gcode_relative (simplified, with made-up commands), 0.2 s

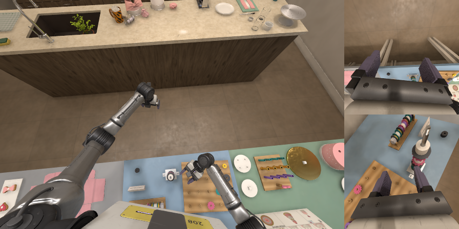R 142 -88 187, -61 51 -60, 64 77 0, 56. L 542 202 272, 0 0 -100, 0 -100 0, 94. Base. Camera 215 8 1002, 36 5 -93, 15 -99 0

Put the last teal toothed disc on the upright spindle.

T1 G91 G1 X-12.8 Y-44.0 Z-15.2 A0.0 B0.0 C0.0 S60.9
